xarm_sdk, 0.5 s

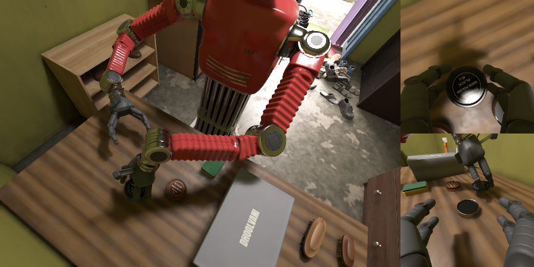R 536 -172 88, 48 83 -28, 86 -50 0, 108, tips 18 -62 147, 18 62 146, -18 63 147, -18 -63 147. L 689 -44 58, 41 -24 -88, -49 -87 1, 53, tips 19 34 147, 18 -35 147, -18 -44 147, -18 44 147. Camera 767 184 704, -52 -19 -83, -51 85 12
right.set_servo_cartesian([535.5, -171.8, 87.8, 179.7, -73.9, 60.1])
right.set_gripper_position(726)
right.move_thumb(18.4, -61.7, 146.5)
right.move_index(18.4, 62.0, 146.4)
right.move_middle(-18.4, 63.3, 147.1)
right.move_ring(-18.4, -62.5, 146.7)
left.set_servo_cartesian([689.0, -44.3, 57.7, 179.7, -28.2, -29.3])
left.set_gripper_position(356)
left.move_thumb(18.6, 34.3, 146.8)
left.move_index(18.4, -34.5, 147.0)
left.move_middle(-18.4, -44.4, 147.2)
left.move_ring(-18.4, 43.8, 147.3)

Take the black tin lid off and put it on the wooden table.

right.set_servo_cartesian([532.9, -176.5, 92.4, 179.8, -74.0, 60.2])
right.set_gripper_position(728)
right.move_index(18.4, 62.4, 146.3)
right.move_middle(-18.4, 61.6, 146.3)
right.move_ring(-18.4, -62.1, 146.9)
left.set_servo_cartesian([712.7, -32.2, 25.4, 179.9, -28.8, -29.3])
left.set_gripper_position(354)
left.move_thumb(18.6, 34.1, 146.8)
left.move_index(18.4, -34.3, 147.0)
left.move_middle(-18.4, 3.6, 133.2)
left.move_ring(-18.4, -3.1, 133.3)
